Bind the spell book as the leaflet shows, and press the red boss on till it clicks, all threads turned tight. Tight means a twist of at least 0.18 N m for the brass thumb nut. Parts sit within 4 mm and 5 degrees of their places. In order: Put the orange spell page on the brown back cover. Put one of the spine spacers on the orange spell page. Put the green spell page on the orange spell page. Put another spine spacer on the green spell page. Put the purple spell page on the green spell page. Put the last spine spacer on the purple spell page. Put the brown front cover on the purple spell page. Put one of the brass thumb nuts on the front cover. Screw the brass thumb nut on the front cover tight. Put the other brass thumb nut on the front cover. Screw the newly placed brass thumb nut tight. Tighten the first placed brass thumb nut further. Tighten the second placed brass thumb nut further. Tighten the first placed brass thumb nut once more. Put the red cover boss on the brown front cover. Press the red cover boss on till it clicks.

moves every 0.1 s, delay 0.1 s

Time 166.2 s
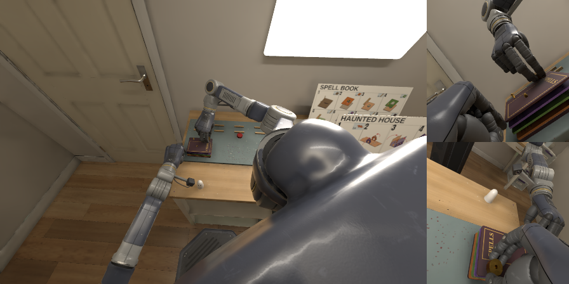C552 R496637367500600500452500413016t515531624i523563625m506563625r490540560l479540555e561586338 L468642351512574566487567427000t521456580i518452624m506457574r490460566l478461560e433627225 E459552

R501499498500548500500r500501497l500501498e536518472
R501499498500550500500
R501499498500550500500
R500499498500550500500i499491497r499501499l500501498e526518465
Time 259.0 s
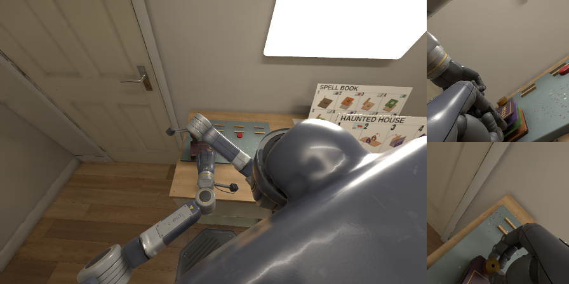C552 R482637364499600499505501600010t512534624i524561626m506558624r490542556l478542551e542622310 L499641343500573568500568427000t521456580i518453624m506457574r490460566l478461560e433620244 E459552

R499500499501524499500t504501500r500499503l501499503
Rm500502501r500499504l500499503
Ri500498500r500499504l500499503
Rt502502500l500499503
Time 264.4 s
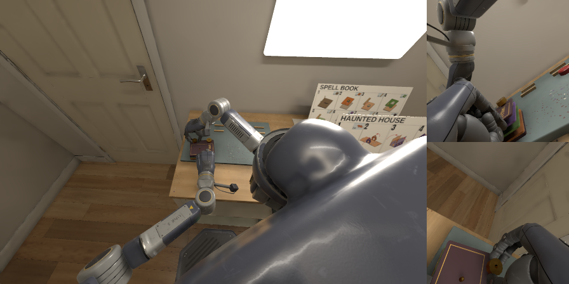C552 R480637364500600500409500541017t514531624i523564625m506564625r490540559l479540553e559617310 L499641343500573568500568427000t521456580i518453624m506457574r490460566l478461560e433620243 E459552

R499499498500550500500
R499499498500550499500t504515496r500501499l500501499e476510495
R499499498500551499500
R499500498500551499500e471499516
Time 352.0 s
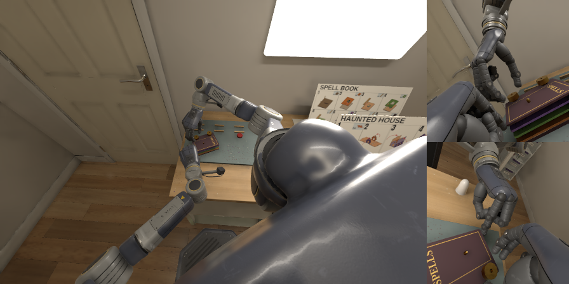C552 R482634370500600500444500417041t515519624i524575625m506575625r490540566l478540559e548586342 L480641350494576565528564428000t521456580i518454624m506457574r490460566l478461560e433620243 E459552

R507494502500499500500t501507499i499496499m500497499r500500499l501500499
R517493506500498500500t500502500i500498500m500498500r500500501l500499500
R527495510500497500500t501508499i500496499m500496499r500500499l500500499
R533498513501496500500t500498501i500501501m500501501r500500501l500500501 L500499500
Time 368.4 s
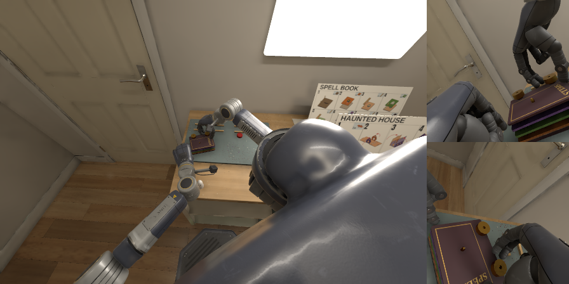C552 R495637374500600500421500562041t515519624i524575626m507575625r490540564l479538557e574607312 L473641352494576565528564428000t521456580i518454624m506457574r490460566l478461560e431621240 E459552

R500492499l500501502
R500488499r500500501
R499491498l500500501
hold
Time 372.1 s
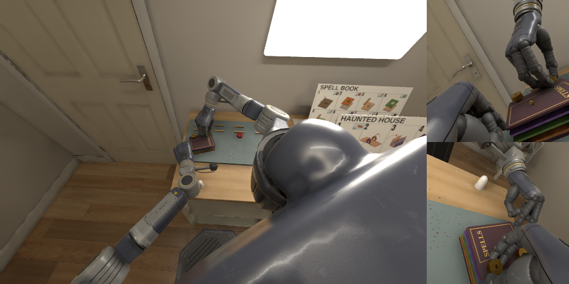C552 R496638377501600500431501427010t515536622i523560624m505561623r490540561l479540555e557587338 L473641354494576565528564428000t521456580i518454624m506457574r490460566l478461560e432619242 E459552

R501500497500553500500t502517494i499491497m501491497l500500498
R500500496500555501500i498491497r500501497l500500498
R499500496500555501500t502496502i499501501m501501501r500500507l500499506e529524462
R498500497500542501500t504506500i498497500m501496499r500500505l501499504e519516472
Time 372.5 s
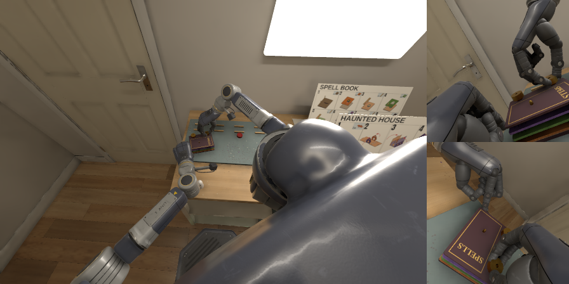C552 R496637376501600500400501500009t511536622i525559624m506563625r490540559l478540554e572598323 L473641354494576565528564428000t521456580i518453624m506457575r490460566l478461560e431620243 E459552

R498500498500520501500t504499502i499501501m501499500r500500507l501500505
Rt502510498i499496499m501493498r500501500l501501500
R500501500500501500500t501500500i500501500m500499499r500500502l500500502
Rt501508498i499498499m500495498r500500499l500500499
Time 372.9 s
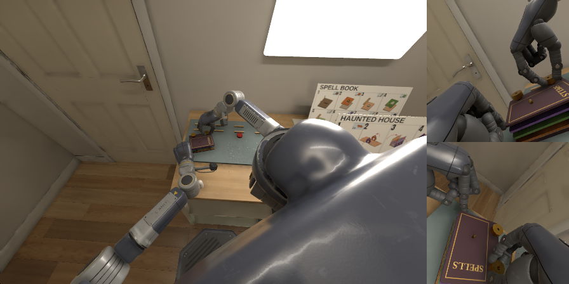C552 R496637376500600500402500518010t515536624i524558625m506565625r490540565l479539558e574600320 L473641355494576565528564428000t521456580i518454624m506457575r490460566l478461560e431619243 E459552

Rt501512496i498496498m500492497r500500497l500500498
Rt501512497i498496499m500492498l501501497
Rt501510497i499497499
R500501498t500507498r500500497l501501498
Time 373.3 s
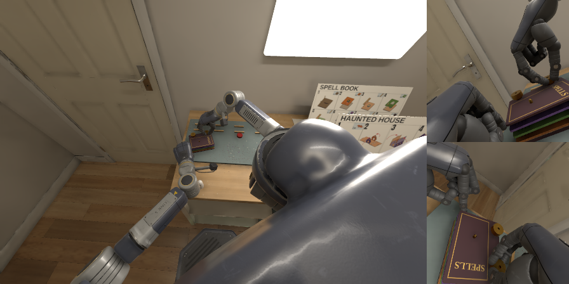C552 R496637376500600500402500518004t517541622i523555624m505565625r491540562l479540556e574600320 L473641355494576565528564428000t521456580i518454624m506457575r490460566l478461560e431620243 E459552

Rt499502499i500502500m501494498r500500499l500500499
Rt498492501i501510502m501501499r500500501l500499501
Rt498482502i501517502m501507500r499500504l500500503
Rt497480502i501517502m500508500r499500504l500500503
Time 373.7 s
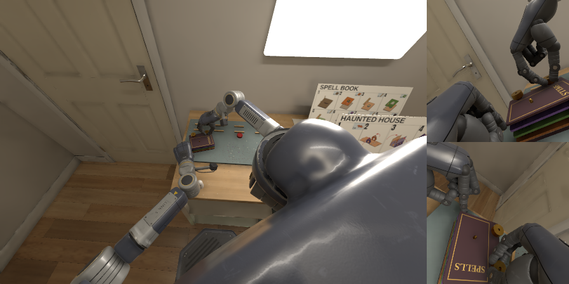C552 R496637376500600500402500518016t517534623i523563625m506568625r490540562l479540557e574600320 L473641355494576565528564428000t521456580i518454624m506457574r490460566l478461560e431619243 E459552

Rt498482501i500512500m500508500l500500502
Rt499492500i500505500m500504500r500500502
Rt500498500m500501500l500499501
hold
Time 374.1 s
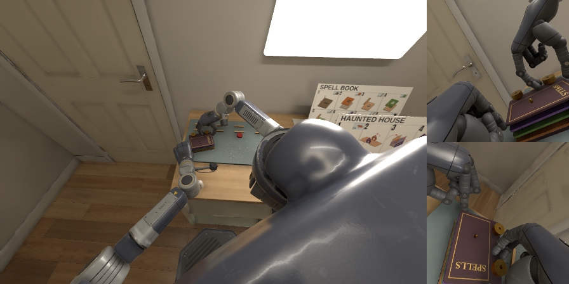C552 R496637376500600500402500518040t515519625i524574625m506575625r490540566l478539559e574600319 L473641354494576565528564428000t521456580i518454624m506457574r490460566l478461560e431619243 E459552

hold
R500498499
R500494499
R500488498
R500489498
hold
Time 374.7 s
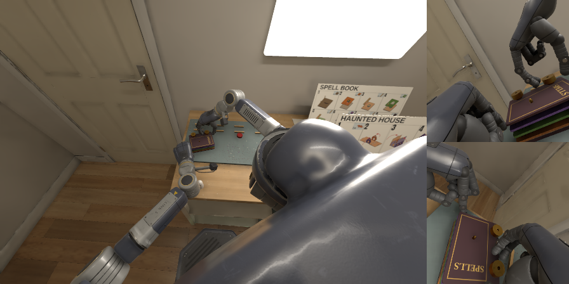C552 R496634376500600500402500518040t515519625i524574625m506575625r490540566l478539559e575599320 L473641354494576565528564428000t521456580i518454624m506457574r490460566l478461560e431619243 E459552

hold
R500499500t500501500i500499500m500499500 L500499499
R499498504
R498498508500496500500
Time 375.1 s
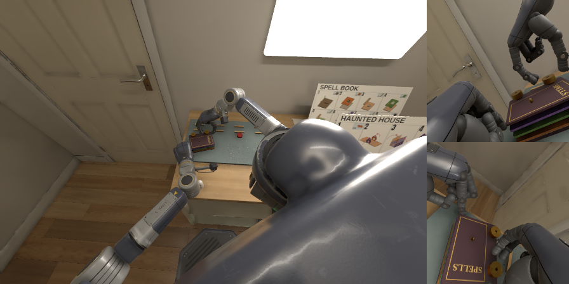C552 R496634377500600500402500518039t515520625i524574625m506574625r490540566l478539559e574598321 L473641354494576565528564428000t521456580i518454624m506457574r490460566l478461560e431619243 E459552

R498499505500477500500
R499500501500457500500
R499499499500448500500e470475535
R500499499500447500500
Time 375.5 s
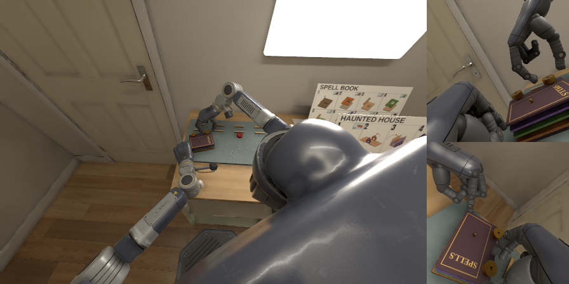C552 R495634379500600500403500474038t515520625i524573625m506574625r490540566l478539559e566591332 L473641354494576565528564428000t521456580i518454624m506457574r490460566l478461560e431619243 E459552

R500499499501446500500
R500499499500450501500e456475526
R500502499499469504500
R501506499498489506500
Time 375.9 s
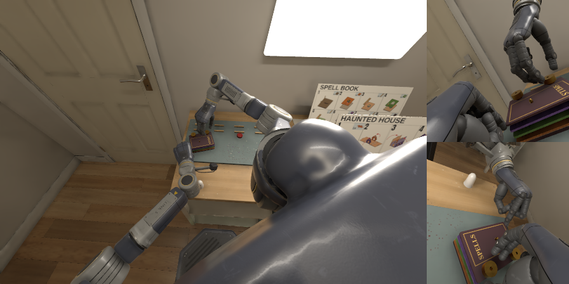C552 R495634379499600499447499416038t515520625i524573625m506574625r490540566l478539559e551582343 L473641354494576565528564428000t521456580i518454624m506457574r490460566l478461560e431619242 E459552

R502505498498499504500
hold
hold
R500499499501500500500
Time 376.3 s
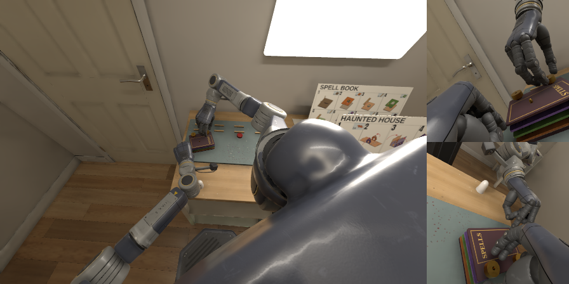C552 R495636379494600497450494414038t515520625i524573625m506574625r490540566l478539559e550583342 L473641354494576565528564428000t521456580i518454624m506457574r490460566l478461560e431619242 E459552

hold
R500500499500500500500
hold
R500499498
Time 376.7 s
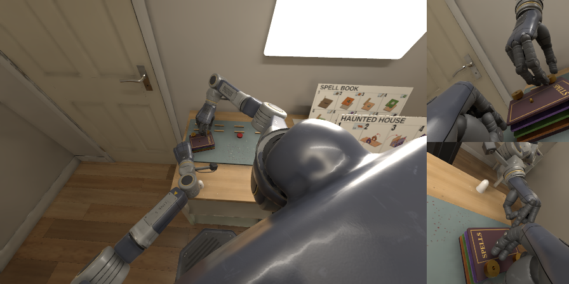C552 R496636379494600497450494414038t515520625i524573625m506574625r490540566l478539559e550583342 L473641354494576565528564428000t521456580i518454624m506457574r490460566l478461560e431619243 E459552

hold
Rt500505500i500496500m500496500
R500502499t500513500i500488500m500488500
R500504500i500488500m500488500
Rt500506498i500497499m500497499l501500500
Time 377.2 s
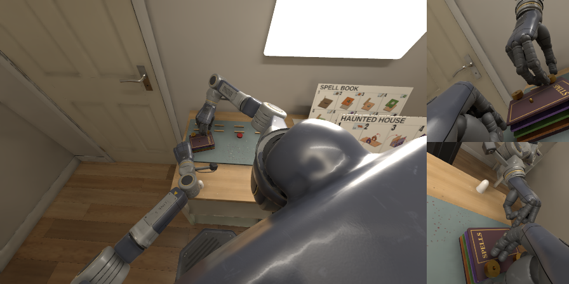C552 R496637379494600497450494414024t515527625i524567626m506567626r490540566l478539559e550584342 L473641354494576565528564428000t521456580i518454624m506457574r490460566l478461560e431619243 E459552

R500500499t501512496i499495498m500495498r500500497l501501498
R500500499t502521492i498490496m499492495
R500500498t502521493i498488497m499490496r500500497l501500497 L500499498
R500499492m499490496r500500497l501500498 L500500493
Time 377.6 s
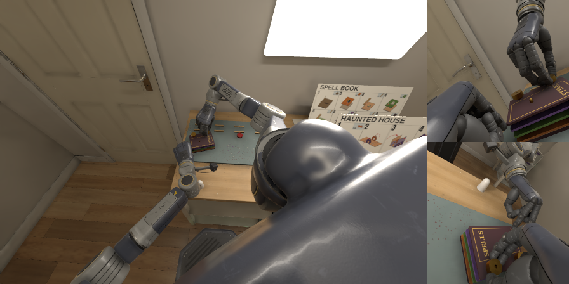C552 R496637379494600497450494414017t515532623i524565625m506564624r490540563l479540557e550584342 L473641354494576565528564428000t521456580i518454624m506457574r490460566l478461560e431620242 E459552

R500499485t503520493l500500498 L499500488e497502493
R501499481t503520493r500500497l500500498 L499499487
R501500482500502500500i498492497m501490496r500500497l500500498 L501498488
R500500487499510499500l500501498 L503499493
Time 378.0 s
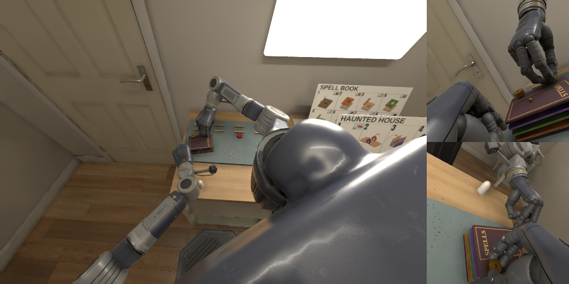C552 R496637374493600498449495414009t516537622i524561625m504562624r490540560l479540555e556587339 L472641350493576565529564429000t521456580i518454624m506457574r490460566l478461560e430621238 E459552

R499501493497522499500t501516494i497490496r500501497l500501498e517510489
R499501496496537499500m502490497l501501498e526517480
R499501496496548498500t502517494l500501498e532524470
R498500496496553498500t506518494m502488496r499501499e532526463
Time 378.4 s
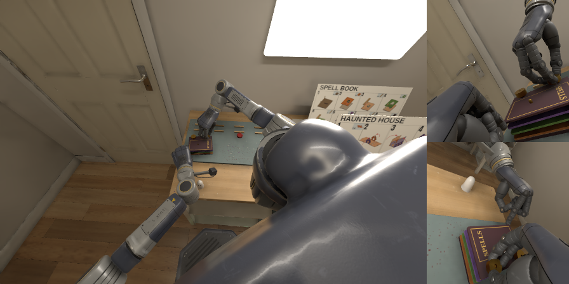C552 R497637372494600498419493442008t510537622i524558624m504563624r490541557l478541553e567594330 L472641349493576565529564429000t521456580i517454624m506457574r490460566l478461560e430622238 E459552

R497499497496551499500t510517495i498494498m501487495l500501499e526523463
R498498498498533499500t512515495i499496498r500501499
R500498498499512500500t510513496i499495498m499490496r500502499
Rt507510497i498495498m499491497
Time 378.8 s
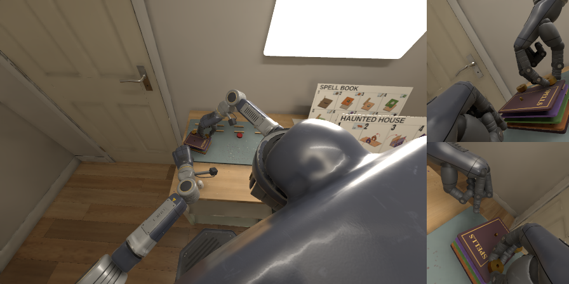C552 R496637372494600497400494496010t514537623i524561625m506563625r490542556l478542551e573601319 L473641349494576565528564428000t521456580i518454624m506457574r490460566l478461560e430621239 E459552

Rt502509497m500493497
Rt501506498i498494498m500495498
R500499499t500503499i500498499m500498499
Rt500501500i501500500m500500499r500499500
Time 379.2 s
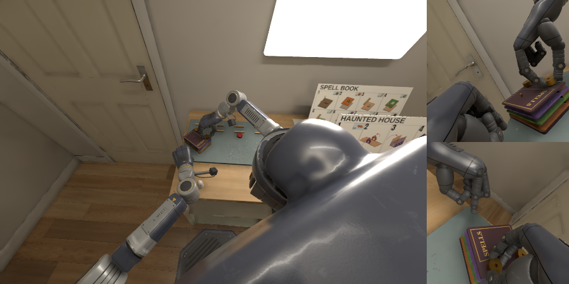C552 R496637372493600497400493497014t516534624i525563625m505563625r490543556l478542551e574601319 L473641349494576565528564428000t521456580i518454624m506457574r490460566l478461560e430621238 E459552

Rt500499500i500501500m501501500
Rt500498500i499502500m501502500
Rt500497500i499503500m500503500
Rt500487500i499510499m500511499r500499504l501498502
Rt499486500i499511499m501512499l500499503
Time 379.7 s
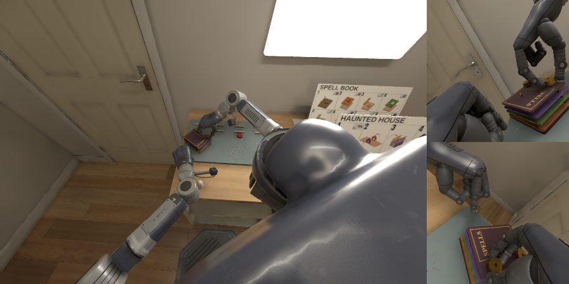C552 R496637372493600497400493497021t516531624i525567626m505567625r490542556l478542551e573601319 L473641349494576565528564428000t521456580i518454624m506457574r490460566l478461560e430621238 E459552

Rt499490500i499507500m501507500r500499507l501498505
Ri499501500m501501500r500499505l500499503
Rr500500504l500500502
R500498499m500498500r500500502l500500502
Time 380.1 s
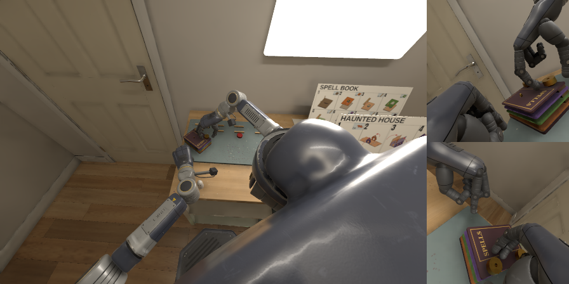C552 R496637372493600497400493497041t515519624i524575625m506576625r490540563l478539556e573601319 L473641349494576565528564428000t521456580i518454624m506457574r490460566l478461560e430621238 E459552

R500496499r500500502
R500492498
R500488498r500500502l501500502
R500491499
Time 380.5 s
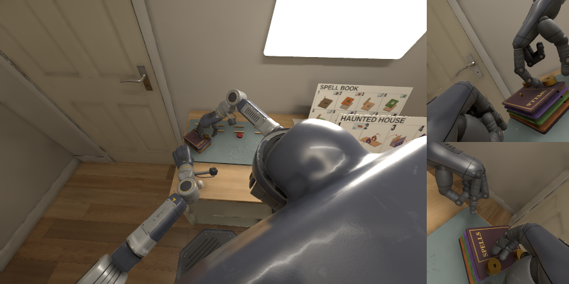C552 R496635371493600497400493497040t515519624i524575625m506574625r490540565l478540558e574600320 L473641349494576565528564428000t521456580i518454624m506457574r490460566l478461560e430621238 E459552

hold
hold
Ri500501500 L494494506497500498500
R500501498t500506500i500498500m500498500r500500499 L487488515494501497500
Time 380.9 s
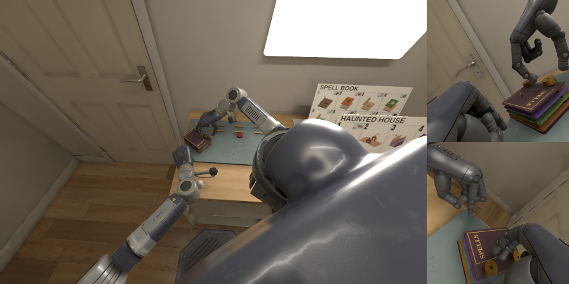C552 R496634372493600497400493497040t515519624i524575625m506574625r490541566l479540559e574600320 L473641350494576564528563428000t521456580i518454624m506457574r490460566l478461560e430621239 E459552

R499502498t500501500m500499500 L481485527492502496500
R499503499t500508499i499496500m500496499l500500499 L477488537491502495500e488475532
R499503499t500498500i500500501m500501500l500499500 L478493543491502494500e491469537
R499503498 L482498543491502494500e497468537
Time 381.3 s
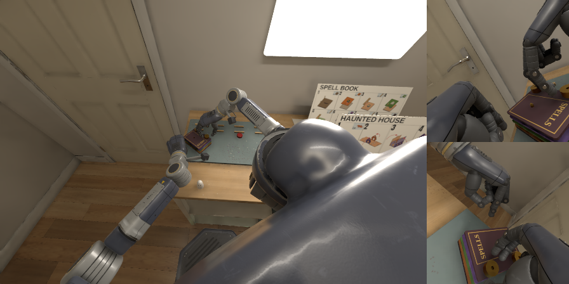C552 R496635372493600497400493497033t515524624i523572625m506572624r490541566l479540559e574600320 L465636363501584554530552420000t521456580i518454624m506457574r490460566l478461560e426611252 E459552

Rt500496501i500501500m500502501r500500501 L492502536492502495500
L500505526494501496500
L505508513
L507508503499500499500
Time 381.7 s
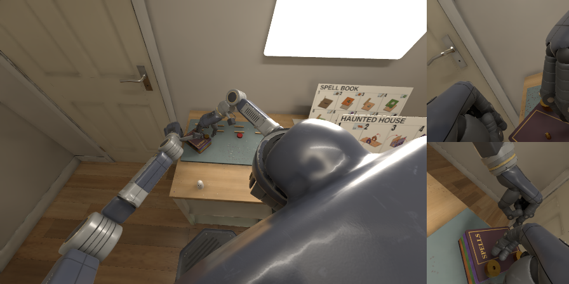C552 R496636371493600497400493497038t515520624i523573625m506574625r490540566l479539559e574601319 L463638378507589545532540414000t521456580i518454624m506457574r490460566l478461560e429602262 E459552

L506506498
L504502496
hold
hold
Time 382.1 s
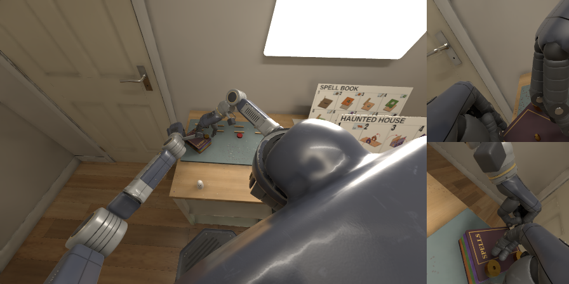C552 R496636371493600497400493497038t515520625i523573625m506574625r490541566l479539559e574601319 L465640377508589544532540414000t521456580i518454624m506457574r490460566l478461560e431603263 E459552

L500500498
hold
hold
hold
